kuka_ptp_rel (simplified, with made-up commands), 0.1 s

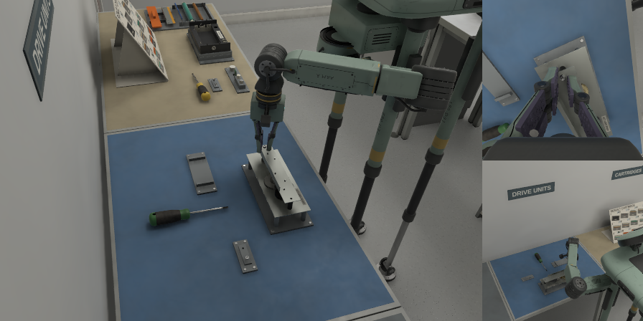R joints -103 109 72 133 64 90 -100, 503 165 103, 0 0 -100, -92 40 0, 13. Torso joints 590. Base. Camera 831 999 814, -23 -72 -66, -96 28 2

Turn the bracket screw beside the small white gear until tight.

PTP_REL {A1 -0.21, A2 -0.24, A3 -0.18, A4 0.34, A5 0.15, A6 0.10, A7 -6.04}
GRIP(12.9)
